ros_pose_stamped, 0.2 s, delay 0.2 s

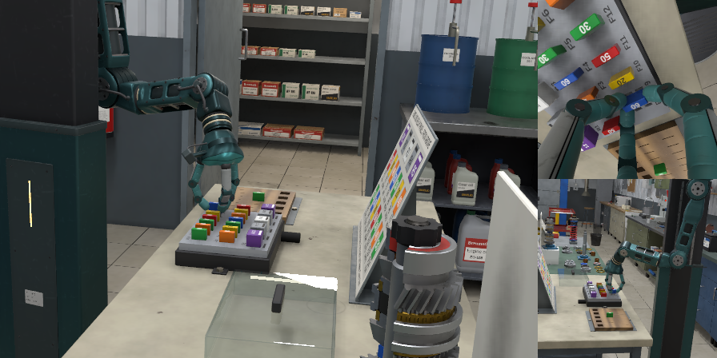R -20 -361 74, 3 -3 -100, 75 66 0, 18, tips 0 -10 152, 26 15 152, -11 6 153. Base. Camera -1278 -896 480, 92 31 -25, 33 -94 5
pose: {position: {x: -0.0200, y: -0.3615, z: 0.0740}, orientation: {x: 0.412, y: 0.911, z: -0.009, w: 0.019}}
gripper: {position: 0.0179}
thumb: {thumb_x: 0.0000, thumb_y: -0.0100, thumb_z: 0.1523}
index: {index_x: 0.0256, index_y: 0.0148, index_z: 0.1520}
middle: {middle_x: -0.0106, middle_y: 0.0061, middle_z: 0.1531}
base: {forward: 0.0000, left: 0.0000, turn_left: 0.000}

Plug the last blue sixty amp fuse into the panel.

pose: {position: {x: -0.0200, y: -0.3613, z: 0.0634}, orientation: {x: 0.412, y: 0.911, z: -0.021, w: 0.032}}
gripper: {position: 0.0022}
thumb: {thumb_x: -0.0010, thumb_y: 0.0130, thumb_z: 0.1383}
index: {index_x: -0.0025, index_y: 0.0007, index_z: 0.1378}
middle: {middle_x: 0.0195, middle_y: -0.0139, middle_z: 0.1280}
base: {forward: 0.0000, left: 0.0001, turn_left: 0.000}
